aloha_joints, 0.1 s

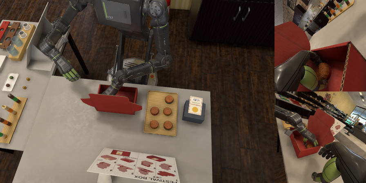R joints 16 40 -7 113 79 -76 -20, 428 -183 955, -3 32 -95, 63 74 23, 57, tips 15 11 124, 21 83 125, 4 83 125, -12 83 121, -27 85 109. L joints 23 19 -48 97 7 -49 18, 511 21 807, 31 -3 -95, -78 56 -27, 51, tips 14 -15 124, 23 -81 125, 6 -81 125, -10 -43 56, -22 -42 51. Torso joints 459. Base. Camera 917 401 2011, -41 -16 -90, -29 96 -4
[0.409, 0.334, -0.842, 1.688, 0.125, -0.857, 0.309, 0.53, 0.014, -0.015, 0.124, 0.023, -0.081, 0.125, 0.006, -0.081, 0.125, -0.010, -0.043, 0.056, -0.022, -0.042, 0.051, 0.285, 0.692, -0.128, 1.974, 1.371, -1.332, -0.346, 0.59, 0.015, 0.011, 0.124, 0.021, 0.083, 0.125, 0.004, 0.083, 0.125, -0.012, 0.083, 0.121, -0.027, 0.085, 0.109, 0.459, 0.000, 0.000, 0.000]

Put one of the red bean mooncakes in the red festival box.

[0.409, 0.334, -0.842, 1.684, 0.125, -0.855, 0.310, 0.52, 0.014, -0.014, 0.124, 0.024, -0.082, 0.125, 0.006, -0.082, 0.125, -0.011, -0.042, 0.056, -0.022, -0.042, 0.051, 0.285, 0.692, -0.128, 1.973, 1.371, -1.332, -0.346, 0.59, 0.015, 0.011, 0.124, 0.021, 0.083, 0.125, 0.004, 0.083, 0.125, -0.012, 0.082, 0.122, -0.027, 0.085, 0.109, 0.459, 0.000, 0.000, 0.000]
